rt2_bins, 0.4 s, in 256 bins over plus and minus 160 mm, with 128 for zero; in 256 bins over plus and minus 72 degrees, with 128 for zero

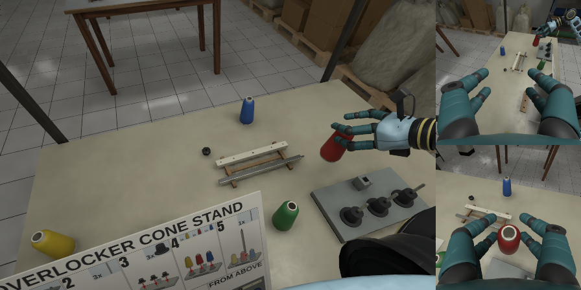R 353 -442 223, 78 24 -58, 29 -96 0, 35, tips 19 -26 131, 19 26 131, -19 27 131, -19 -26 131. L 408 181 438, 28 -82 -49, -95 -31 -3, 62, tips 19 39 131, 19 -39 131, -19 -39 131, -19 39 131. Base. Camera 123 -27 602, 59 -22 -78, -35 -94 0

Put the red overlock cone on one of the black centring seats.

0 63 89 138 127 128 111 174 128 128 128 128 128 128 128 127 128 128 128 128 128 128 128 128 128 128 113 128 128 128 128 128 128 128 128 128 128 128 128 128 128 128
